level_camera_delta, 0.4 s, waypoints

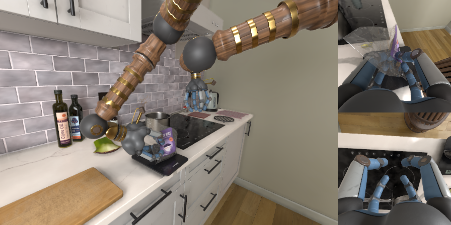R 184 195 898, 14 99 -10, -98 12 -13, 59, tips 0 -39 179, 38 0 178, 0 39 179, -39 0 179. L -32 299 610, 72 45 53, 67 -66 -34, 26, tips 0 16 177, 11 -2 176, 2 -30 177, -37 1 178. Camera 391, 1 25 97, 100 -4 0

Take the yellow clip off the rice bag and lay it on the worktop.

R500500500500500500499t500500500i500500499m500500500r500499500 L501505499500500500485t500495496i490501494m498511495r514498495
